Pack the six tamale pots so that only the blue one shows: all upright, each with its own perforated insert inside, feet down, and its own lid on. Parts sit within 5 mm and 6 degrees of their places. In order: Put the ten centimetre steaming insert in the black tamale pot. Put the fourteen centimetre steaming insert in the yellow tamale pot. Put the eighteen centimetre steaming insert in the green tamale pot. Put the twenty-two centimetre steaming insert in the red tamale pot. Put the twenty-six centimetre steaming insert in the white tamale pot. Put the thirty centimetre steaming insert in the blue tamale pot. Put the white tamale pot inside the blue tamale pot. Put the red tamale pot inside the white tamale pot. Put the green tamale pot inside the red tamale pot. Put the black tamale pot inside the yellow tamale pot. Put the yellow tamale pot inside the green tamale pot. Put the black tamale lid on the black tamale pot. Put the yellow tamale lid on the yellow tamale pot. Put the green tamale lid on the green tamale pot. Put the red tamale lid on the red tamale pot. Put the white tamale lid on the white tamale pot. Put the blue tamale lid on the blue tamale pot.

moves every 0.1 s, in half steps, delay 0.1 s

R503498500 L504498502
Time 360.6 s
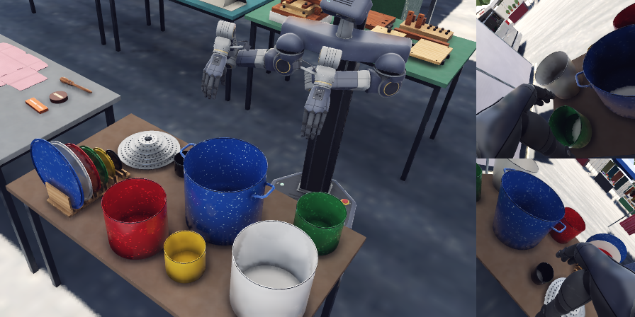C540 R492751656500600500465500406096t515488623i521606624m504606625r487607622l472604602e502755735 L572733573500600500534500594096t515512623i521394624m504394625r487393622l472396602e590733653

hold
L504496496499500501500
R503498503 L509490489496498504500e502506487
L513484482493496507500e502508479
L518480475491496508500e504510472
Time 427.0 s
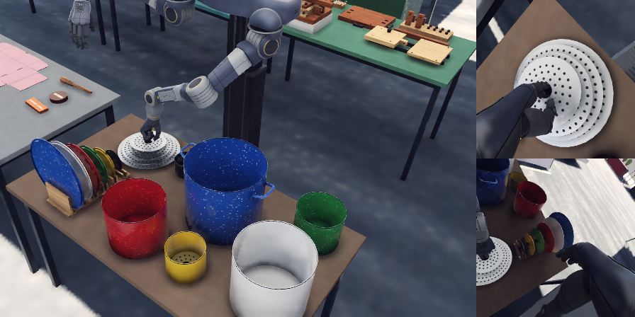C540 R363710676501599514496514401096t515488623i521606624m504606625r487607622l472604602e391686758 L428821652536586464572450452030t523424600i525369610m504389625r490462559l479463554e479727610

L503458503i509496496e498478486
L503434500i509496496e497462476
L503416497i509496496e498454472
L502406487501494501500i509496496e504452466
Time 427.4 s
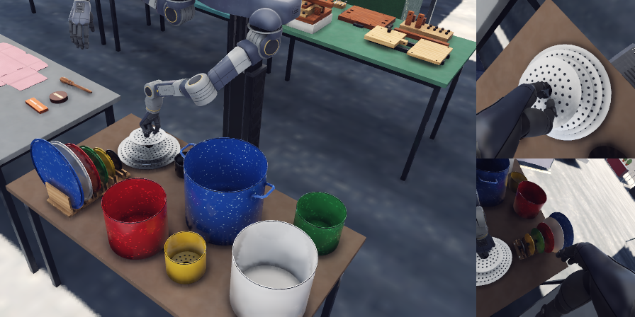C540 R363710676501599514496514401096t515488623i521606624m504606625r487607622l472604602e391686758 L428810652536586464572450452029t523424600i525371611m504390625r490462559l479463554e478723607

L501402477501488501500i509496496e510454464
L500406456501480499500e517454460
L499412438501472499500i509494495e527458456
L503422424501466499500i509493493e534462454
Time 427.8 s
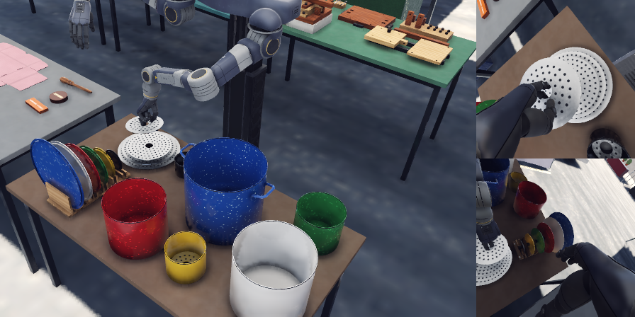C540 R363710676501599514496514401096t515488623i521606624m504606625r487607622l472604602e391686758 L428790645539587469577451460028t523424600i525372612m504390625r490462559l479463554e481712598

L506434418501464499500i509493493e537466457
L508444418501462499500i509496496e538468462
L511450418501462499500
L516454417501464499500i508496496m495506501
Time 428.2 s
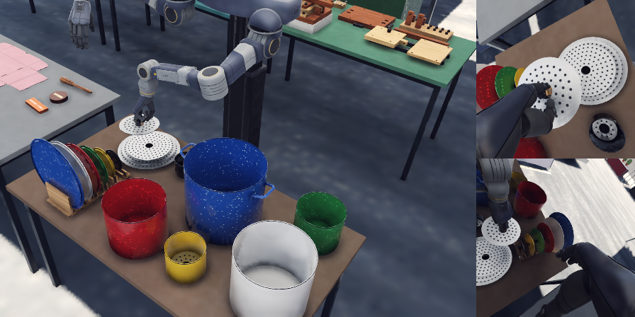C540 R363710676501599514496514401096t515488623i521606624m504606625r487607622l472604602e391686758 L429776628547587482585451482029t523424600i525371611m503390625r490462559l479463554e489704588

L521460417501464501500i508496496
L524464417501462501500i508496496
L527468420501462499500i507496496e548482475
L530470420501462499500e547480478
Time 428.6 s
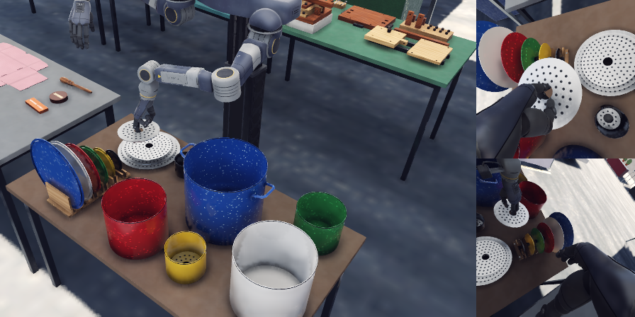C540 R363710676501599514496514401096t515488623i521606624m504606625r487607622l472604602e392686758 L433768610549587498587451506028t523424600i525372612m503391626r490462559l479463554e501701581

L534472422500462500500i506496496e547486480
L538474423500464500500i505495496e553484481
L542476425501464501500i505495496
L545476425501462501500i505495496
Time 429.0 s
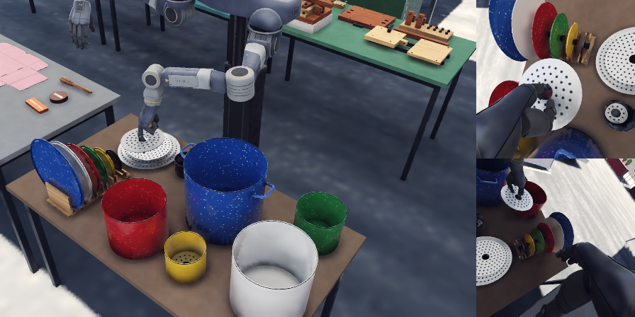C540 R363710676501599514496514401096t515488623i521606624m504606625r487607622l472604602e392686758 L440762593548587512581450530027t523424600i525373613m503392626r490462559l479463554e512697576

L548476428500462500500
L550480431501464499500e550490492
L555482432501464499500e554488493
L559484434500462500500i506496496e555488495
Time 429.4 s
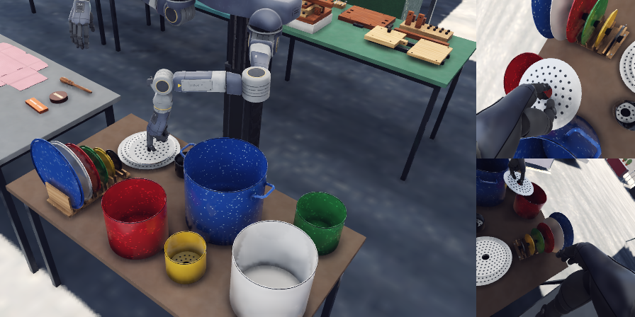C540 R363710676501599514496514401096t515488623i521606624m504606625r487607622l472604602e392686758 L450757578543586527570450551027t523424600i524372613m503392626r490462559l479463554e525695574

L562486437501462501500i507496496e555492498
L563484438501464501500
L566486441500464500500i507496496
L570490446500462500500
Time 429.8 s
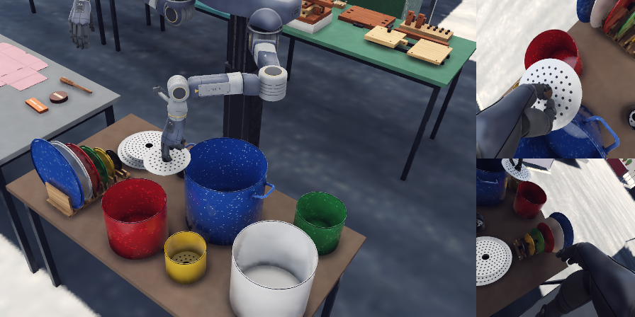C540 R363710676501599514496514401096t515488623i521606624m504606625r487607622l472604602e392686758 L463754564533586539553449568026t523424600i524374613m502392626r490462559l479463554e537693573

L571490450500462500500e554492507
L572490451500464500500i506495496e549490509
L575492454500464500500e552492512
L578494457500462500500
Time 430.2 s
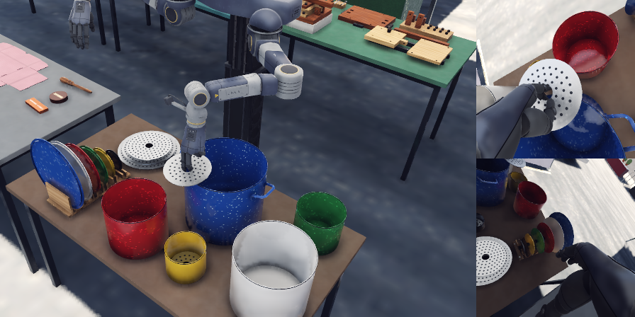C540 R363710676501599514496514401096t515488623i521606624m504606625r487607622l472604602e392686758 L478753553521586547531449580026t523424600i525374614m502393626r490462559l479463554e550692575

L581492460500462500500
L582496465500464500500
L582496467500464500500i505496496e549496520
L583498472500462500500e549494523
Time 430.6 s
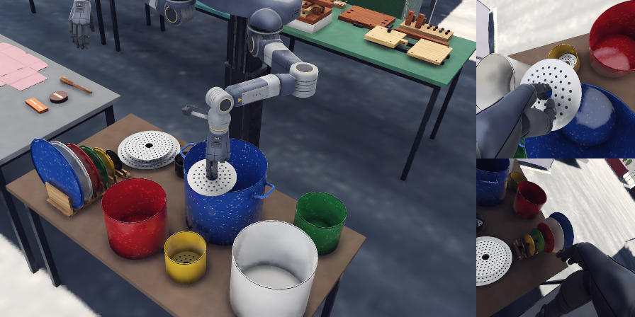C540 R363710676500599514496514401096t515488623i521606624m504606625r487607622l472604602e392686758 L495752545506586551508448585026t523424600i525374613m503392626r490462559l479463554e562692579

L586500475500462500500e547494524
L586502480500464500500
L587502485500464500500i505495496
L588504489503462500500
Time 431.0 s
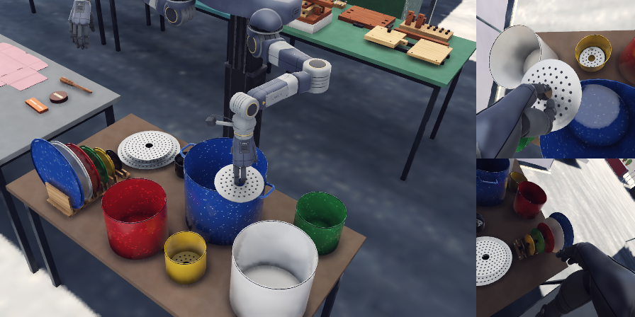C540 R363710676500599514496514401096t515488623i521606624m504606625r487607622l472604602e391686758 L513752540491585551483448584026t523424600i524375614m502393626r490462559l479463554e574691585

L589506490501462499500
L591508495500464500500e543502534
L589510499500464500500e541500538
L589512504500462500500e540504537
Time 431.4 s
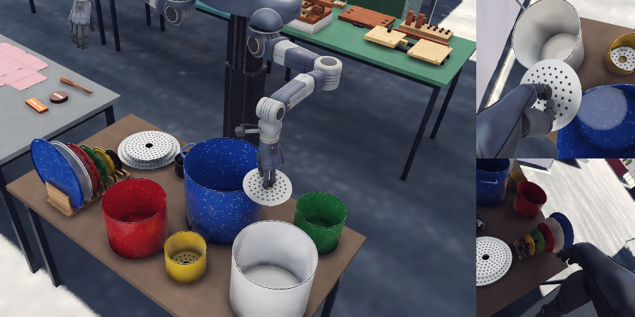C540 R363710676500599514496514401096t515488623i521606624m504606625r487607622l472604602e391686758 L532754537477585548460447575026t523424600i524374614m502393626r490462559l479463554e584692592

L589516507501462499500e538508541
L589518510500464497500e534504539
L589524516499464499500e534506542
L587528520500462500500
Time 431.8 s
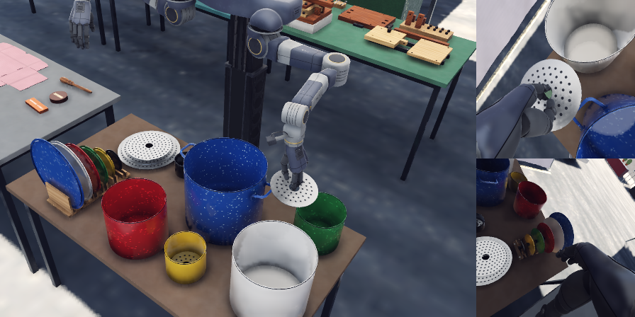C540 R363710676500599514496514401096t515488623i521606624m504606625r487607622l472604602e391686758 L551758539465585540440447560026t523424600i524374614m502393626r490462559l479463554e592693601

L586534524501462499500
L585546527501464499500
L581558528499466499500i506495496
L564566525499472499500e514530533
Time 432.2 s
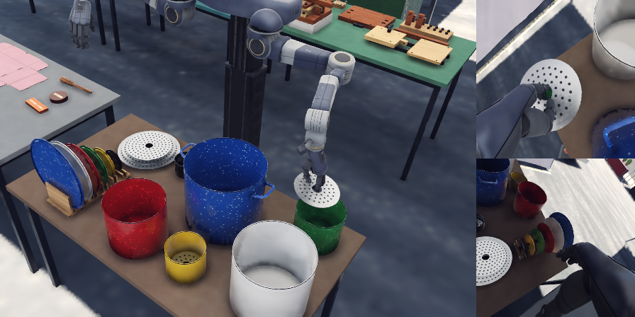C540 R363710676500599514496514401096t515488623i521606624m504606625r487607622l472604602e391686758 L569767543455584529426446541026t523424600i524374614m502393626r490462559l479463554e599698612

L546566520501480499500e506528521
L526560514501488499500e500530508
L512548507499494499500e498524504
L504526504
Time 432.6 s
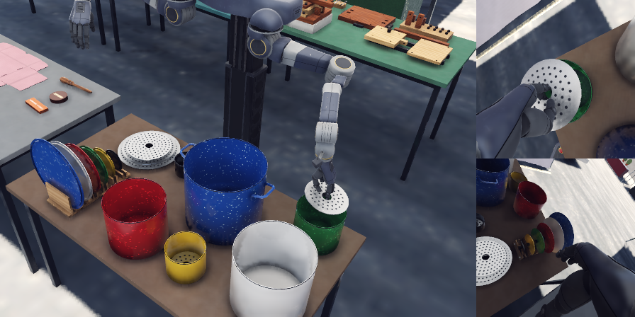C540 R363710676500599514496514401096t515488623i521606624m504606625r487607622l472604602e391686758 L578781546452584523421446530026t523424600i524374614m502393626r490462559l479463554e601705617

hold
hold
Li507496496
hold
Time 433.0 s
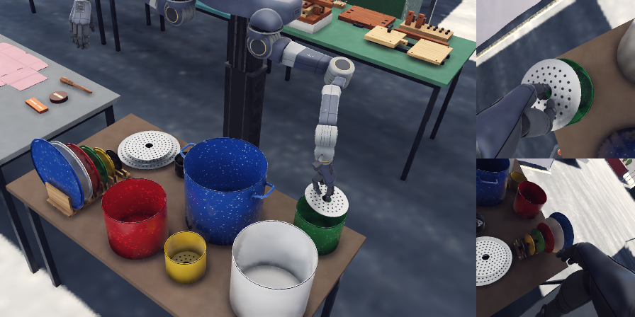C540 R363710676500599514496514401096t515488623i521606624m504606625r487607622l472604602e391686758 L578783547452585522421447530026t523424600i524374614m502393626r490462559l479463554e601706618

L497500500i505497498
L489516494i504497498m497503500
L481536488
L485552492
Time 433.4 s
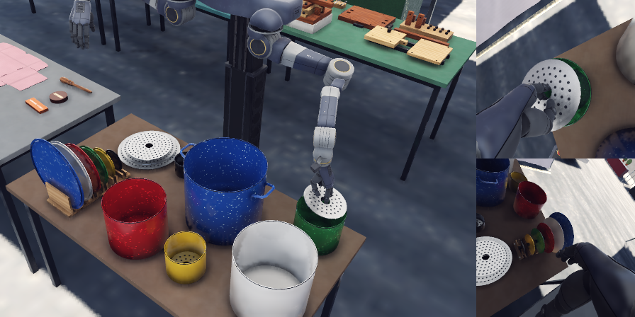C540 R363710676500599514496514401096t515488623i521606624m504606625r487607622l472604602e391686758 L576786546452585522421447530026t523424600i524374614m502393626r490462559l479463554e601707617

L493564498
L500578503e483536488
L501590501m497502501e478540485
L501598501e472548485
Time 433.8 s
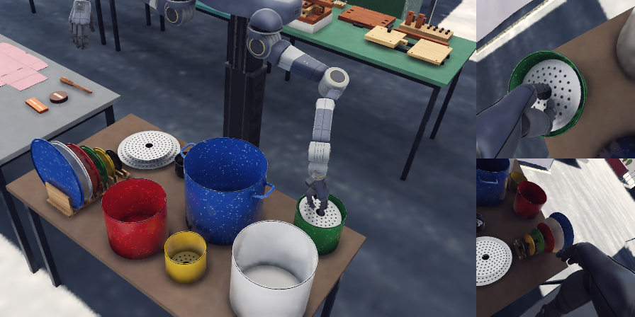C540 R363710676500599514496514401096t515488623i521606624m504606625r487607622l472604602e391686758 L575802545452585523421447530026t523424600i524374614m502393625r490462559l479463554e597715614

L500598503e468552486
L501582501e469544488
L501558501e475532488
L501530501
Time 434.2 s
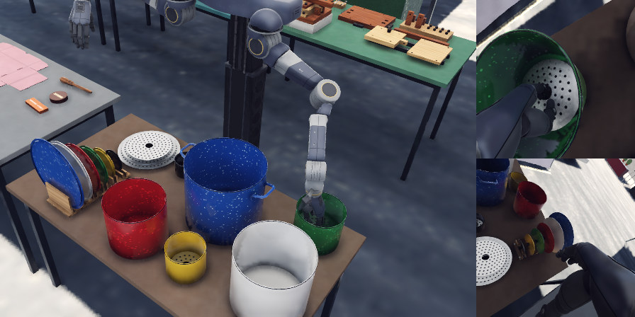C540 R363710675500599514496514401096t515488623i521606624m504606625r487607622l472604602e391686758 L575821545452584523421446530026t523424600i524374614m502392626r490462559l479463554e590725611

hold
hold
hold
hold
L504508499i505496496
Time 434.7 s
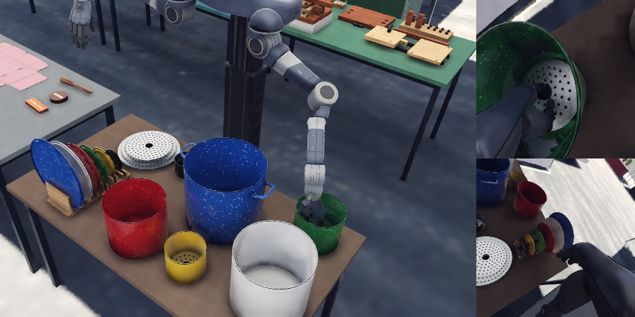C540 R363710676500599514496514401096t515488623i521606624m504606625r487607622l472604602e391686758 L575824545452585522421447530026t523424600i524374614m502392626r490462559l479463554e589727610

L507518496
L506514497i505495496
Li505495496
hold
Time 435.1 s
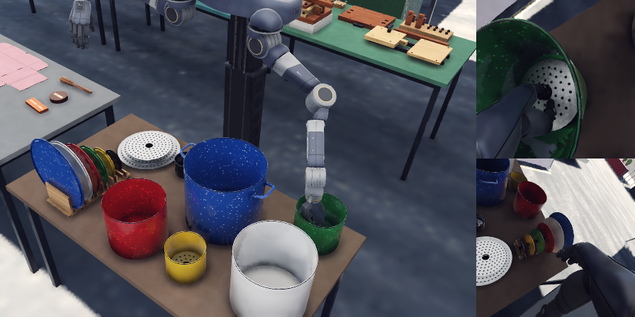C540 R363710676500599514496514401096t515488623i521606624m504606625r487607622l472604602e391686758 L576827544452585523421447530026t523424600i524374614m502392626r490462559l479463554e587729609

hold
hold
hold
hold
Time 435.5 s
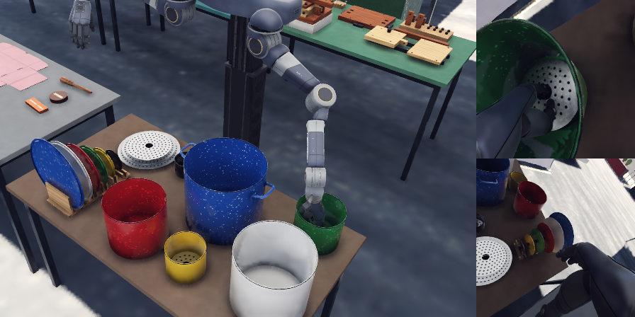C540 R363710676500599514496514401096t515488623i521606624m504606625r487607622l472604602e391686758 L576827544452585522421447530026t523424600i524374614m502392626r490462559l479463554e587729609

Li500508505m496495500
Li499508505m496492499
Lm496489497
Li500502501m499488495
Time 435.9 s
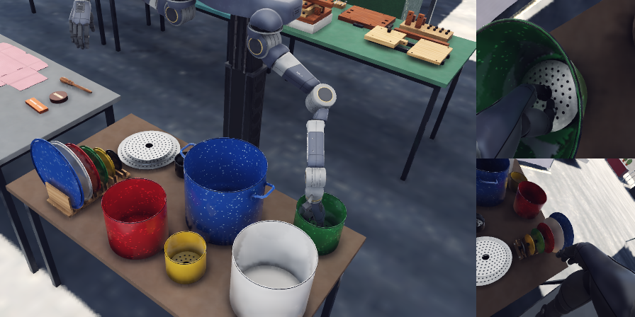C540 R363710676500599514496514401096t515488623i521606624m504606625r487607622l472604602e391686758 L576827544452585522421447530025t523424600i523381618m500387626r490462559l479463554e587729609

Li501502501m502492496
Li501503502m505498499
Lm506507502
Lm504512504
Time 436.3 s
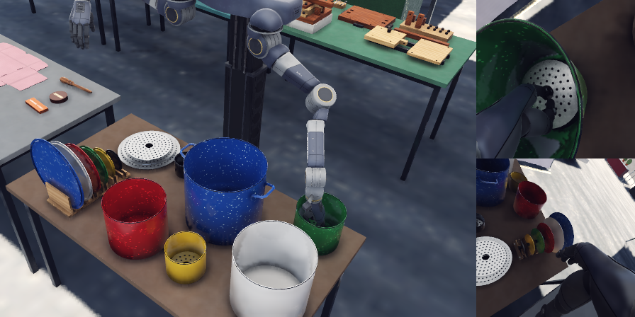C540 R363710676500599514496514401096t515488623i521606624m504606625r487607622l472604602e391686758 L576826544452585522421447530028t523424600i523386621m502377622r490462559l479463554e587729609

Lm500507502
Lm497502501
Lm497498500
Lm497498500
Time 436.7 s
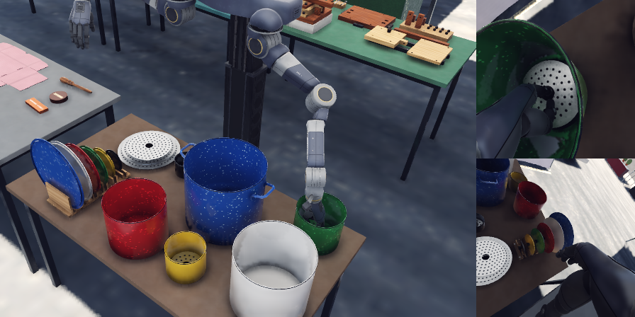C540 R363710676500599514496514401096t515488623i521606624m504606625r487607622l472604602e391686758 L576826544452585522421447530023t523424600i524387621m504386625r490462559l479463554e587729609

Lm497498500
L504498502m497499500
L508494500m498501500
L507484502m500502500
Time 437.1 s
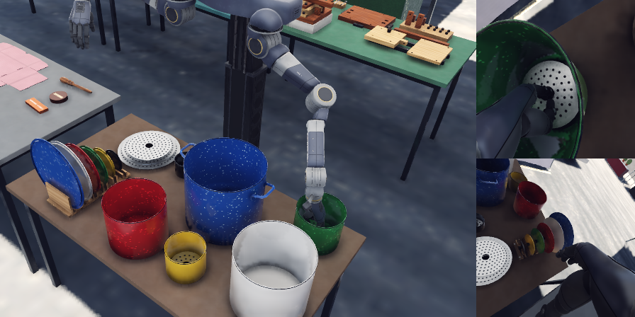C540 R363710676500599514496514401096t515488623i521606624m504606625r487607622l472604602e391686758 L576826544452585522421447530024t523424600i524387621m501384625r490462559l479463554e587729609

L501474501m501502500
L500456500m502500500
L501438501m502498499e525466507
L501416501m502498499e531452510
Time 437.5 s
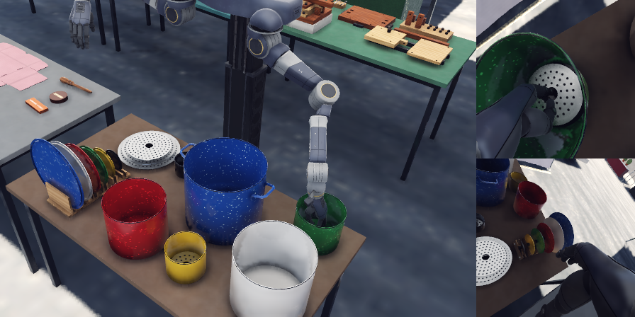C540 R363710676500599514496514401096t515488623i521606624m504606625r487607622l472604602e391686758 L577819544452585522421447530023t523424600i524387621m502386625r490462559l479463554e590726610

L500400503e533446515
L500390503e531444512
L499388501e525444509
L496388501e521444511
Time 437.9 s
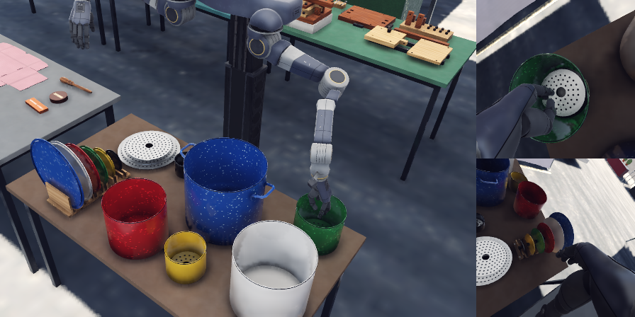C540 R363710676500599514496514401096t515488623i521606624m504606625r487607622l472604602e391686758 L577797544452585522420448530024t523424600i524387621m503384624r490462559l479463554e597715614

L490392504501502501500e517444509
L469398507501508501500
L447408511501512501500
L427422516500516500500
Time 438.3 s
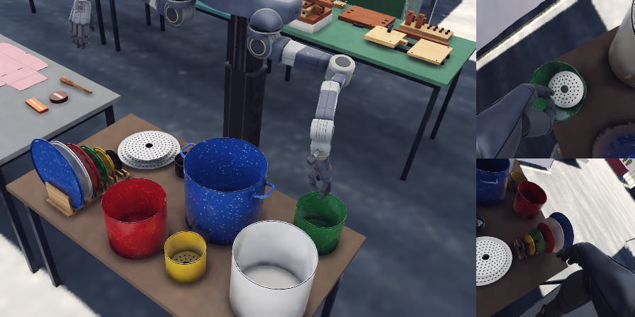C540 R363710676500599514496514401096t515488623i521606624m504606625r487607622l472604602e391686758 L572774545453585524422447533024t523424600i524387621m503384624r490462559l479463554e601703615

L413436521500522500500e492466480
L403448525500524500500e489470477
L400456528500524500500e484476468
L400464531500526500500e480484464
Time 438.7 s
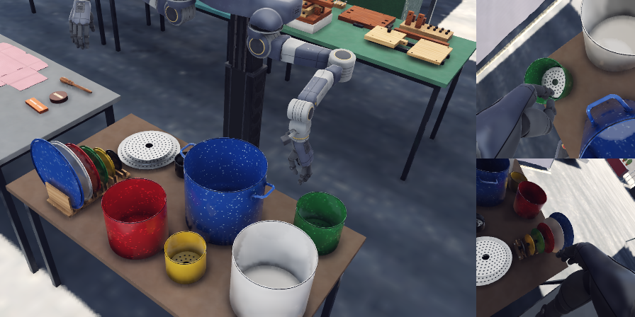C540 R363710676500599514496514401096t515488623i521606624m504606625r487607622l472604602e391686758 L552761550458585531427448545024t523424600i524387621m503384624r490462559l479463554e600695612

L398470535501526501500e476484462
L398476538500526500500
L398482540500528500500
L399484545500528500500
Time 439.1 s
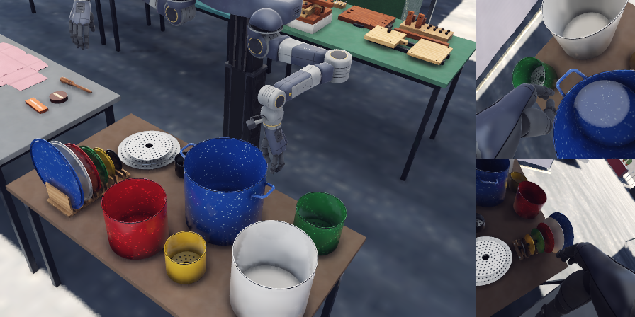C540 R363710676500599514496514401096t515488623i521606624m504606625r487607622l472604602e391686758 L530755557466586538438449559024t523424600i524387621m503384624r490462559l479463554e594691604

L399486548500528500500e451490447
L401490552501528499500e447490446
L403494555501528499500e438494446
L403498558500528500500e431500447
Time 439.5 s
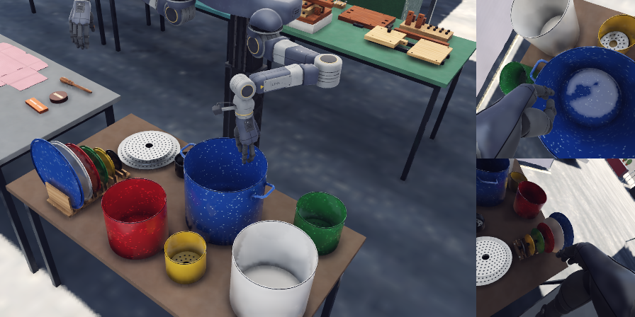C540 R363710676500599514496514401096t515488623i521606624m504606625r487607622l472604602e391686758 L508752568476586545451449571024t523424600i524387621m503384624r490462559l479463554e584690592

L406500561500528500500e425502449
L409500563500528500500e414504452
L411504566500530500500e408502457
L411508569500530500500
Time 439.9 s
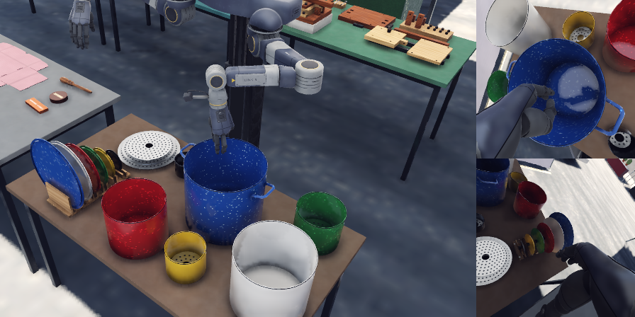C540 R363710676500599514496514401096t515488623i521606624m504606625r487607622l472604602e391686758 L488752582487586549467450580024t523424600i524387621m503384624r490462559l479463554e567690581

L414510572500528500500
L418510574500528500500e396510477
L422514578500528500500e393508485
L425516581500528500500e391510495
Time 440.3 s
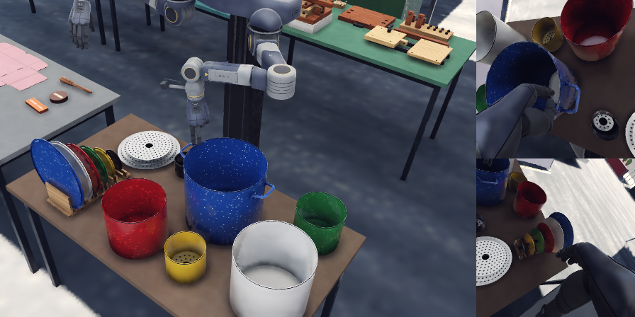C540 R363710676500599514496514401096t515488623i521606624m504606625r487607622l472604602e391686758 L469755597499586550485450585024t523424600i524387621m503384624r490462559l479463554e544692574

L426520582500528500500e390510502
L429520583500528500500
L432522585500528500500
L436526587500528500500e399520529
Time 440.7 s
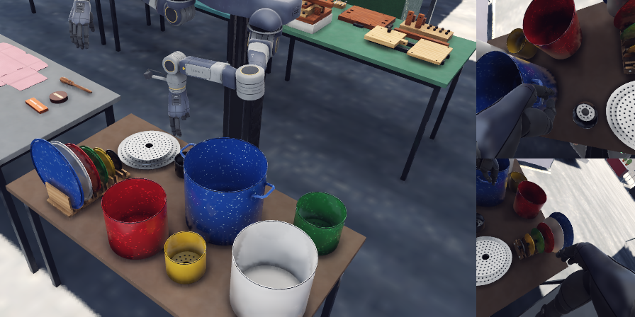C540 R362710676500599514496514401096t515488623i521606624m504606625r487607622l472604602e392686758 L453759615510586549503450587024t523424600i524387621m503384624r490462559l479463554e520694574

L440530589500526500500e403516536
L443534589500526500500e404516546
L447536590500526500500e410524554
L449538589501526501500e416522559
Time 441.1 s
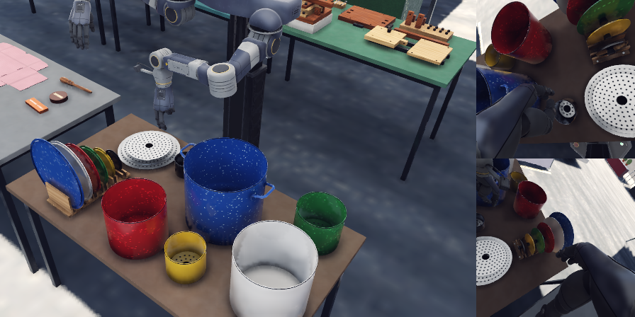C540 R363710676501599514496514401096t515488623i521606624m504606625r487607622l472604602e392686758 L440767635521586546521450584024t523424600i524387621m503384624r490462559l479463554e497698583

L452544589501524501500
L455548589499522501500
L459554588499522501500
L465564582500522500500e445534579
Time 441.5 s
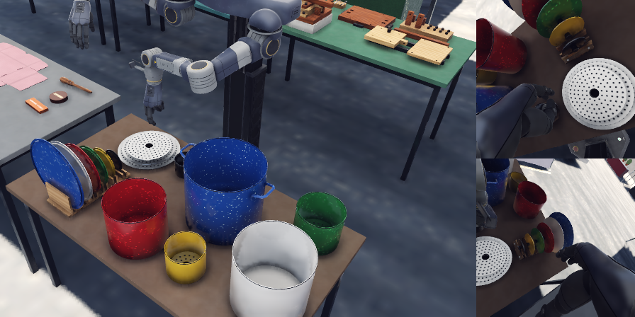C540 R362710676501599514496514401096t515488623i521606624m504606625r487607622l472604602e391686758 L429777654530586541536450579024t523424600i524387621m503384624r490462559l479463554e480704597

L469572575500520500500e455532578
L475582564501516501500e468538571
L481592550500512503500e479548566
L491598528e491552555
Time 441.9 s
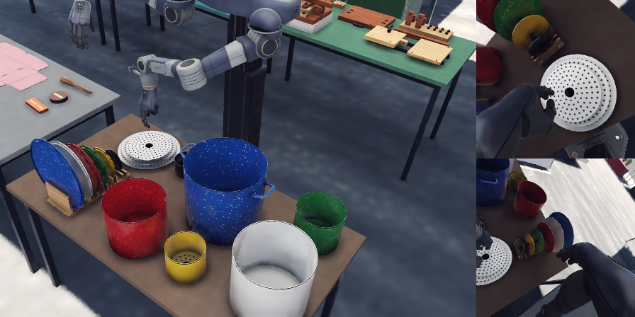C540 R363710676501599514496514401096t515488623i521606624m504606625r487607622l472604602e391686758 L422794670536586537546449573024t523424600i524387621m503384624r490462559l479463554e469711614

L498598510e501552542
L501582501501500501500e505542531
L503558500
L501530499
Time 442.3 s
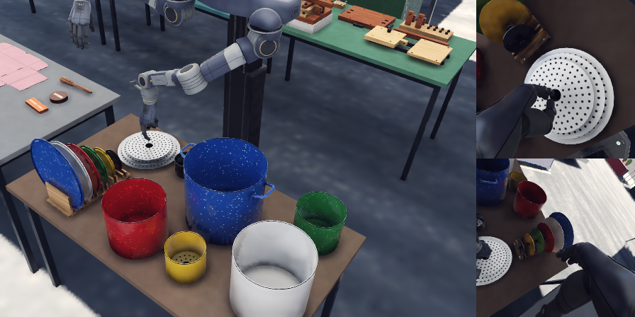C540 R363710676500599514496514401096t515488623i521606624m504606625r487607622l472604602e391686758 L421813672537586536548449572024t523424600i524387621m503384624r490462559l479463554e469722624

L501508499
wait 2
Li499503501m501503500
Li498502501
hold
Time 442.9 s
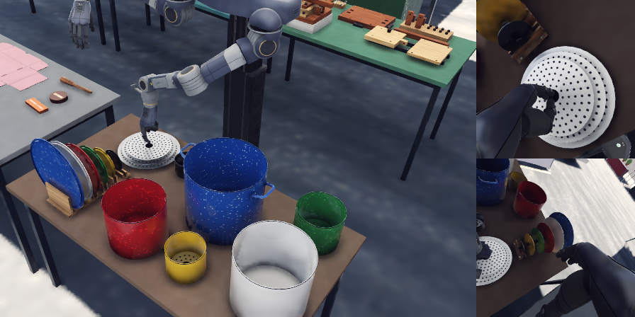C540 R363710676501599514496514401096t515488623i521606624m504606625r487607622l472604602e391686758 L421816672536586536548450572022t523424600i523388622m504386624r490462559l479463554e469724625

hold
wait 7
L504500502
hold
hold
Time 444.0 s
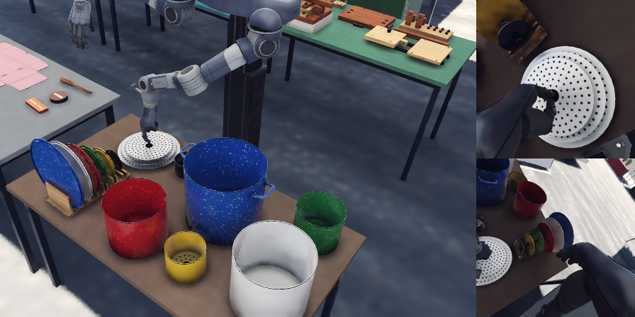C540 R363710676501599514496514401096t515488623i521606624m504606625r487607622l472604602e391686758 L421816672536586536548450572022t523424600i522389622m504387624r490462559l479463554e469724625

L503498500
hold
L504500499
L506510497499500501500
L507520496
L506524497499502501500
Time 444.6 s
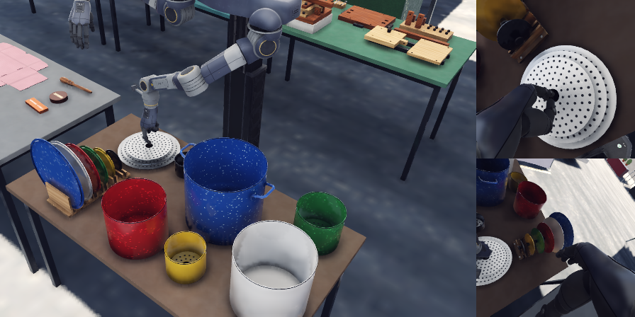C540 R363710676501599514496514401096t515488623i521606624m504606625r487607622l472604602e391686758 L422818672536586536548450572022t523424600i522389622m504387624r490462559l479463554e470725625

L504522499
L504522499
L501518499
L503510500
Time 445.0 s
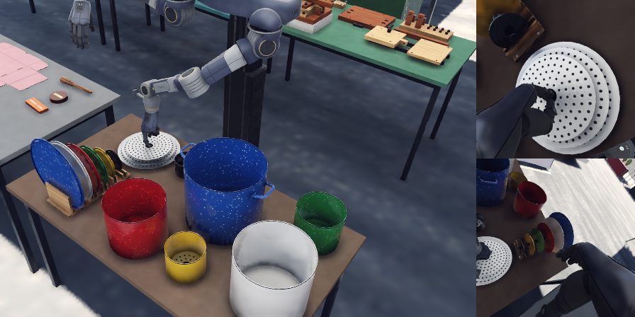C540 R363710676501599514496514401096t515488623i521606624m504606625r487607622l472604602e391686758 L422823671536587535549451572022t523424600i522389622m504387624r490462559l479463554e470727627

hold
Lm499500501
Lm498500501
Li501493496m498504502
Li502495497m498507502
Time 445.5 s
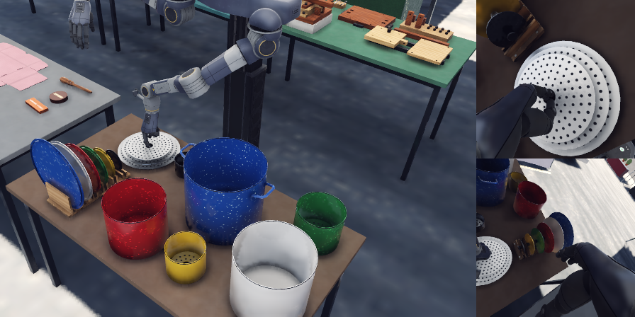C540 R363710676501599514496514401096t515488623i521606624m504606625r487607622l472604602e391686758 L422824671536587535549451572022t523424600i522388622m504387625r490462559l479463554e471728628

Li502495497m499509501
Li501494497
Li501494497m501499499
Lm502494498
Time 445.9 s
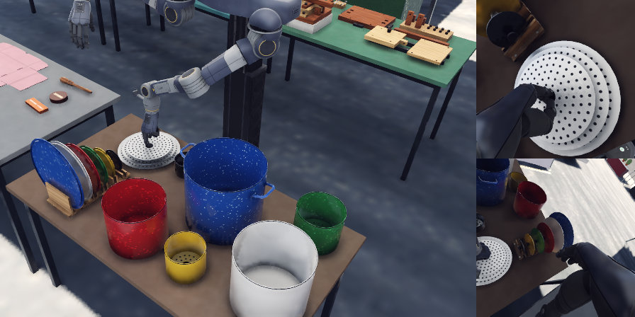C540 R363710676501599514496514401096t515488623i521606624m504606625r487607622l472604602e391686758 L422824671536587535549451572019t523424600i523385620m503395626r490462559l479463554e471728628

Li501495497m502491497
Li502495497m502490497
Li501495497m500498500
Li501495497m499504502
